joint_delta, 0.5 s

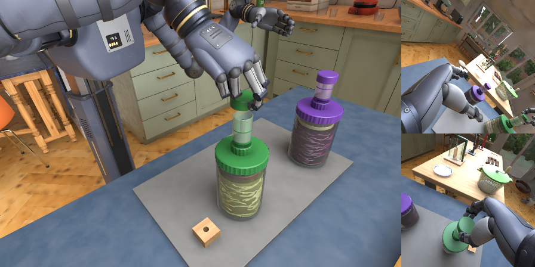R joints 104 51 -93 103 67 -72 87, 615 -207 306, 12 28 -95, 91 -40 0, 37, tips 15 19 124, 24 70 125, 6 72 125, -10 42 56, -22 42 51. L joints 19 20 23 120 64 -74 59, 544 260 330, 37 -91 -19, -93 -38 2, 96, tips 15 12 123, 21 -106 124, 4 -106 125, -13 -107 122, -28 -104 102. Torso joints 699. Base. Camera 737 -572 498, -42 70 -58, 88 47 -6

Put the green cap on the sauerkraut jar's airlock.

R485504497504486516500485t502523495i498488497m501488496r500500500l500500500 L500500500499500500500500
